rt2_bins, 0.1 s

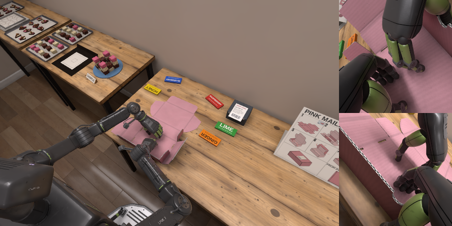R 455 53 817, -2 2 -100, 94 33 -1, 71, tips 15 3 125, 21 89 125, 4 88 124, -13 91 121, -28 93 108. L 552 87 817, 2 0 -100, -3 100 -1, 43, tips 14 -18 123, 20 -76 125, 4 -77 125, -12 -79 122, -28 -81 109. Base. Camera 142 -389 1842, 47 37 -80, 54 -84 -8

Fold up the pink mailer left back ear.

0 128 128 127 128 132 129 57 128 128 128 128 128 128 128 129 128 128 128 128 128 128 128 128 128 128 128 128 128 134 128 128 128 128 128 128 128 128 128 128 128 128 128 128 128 128 128 128
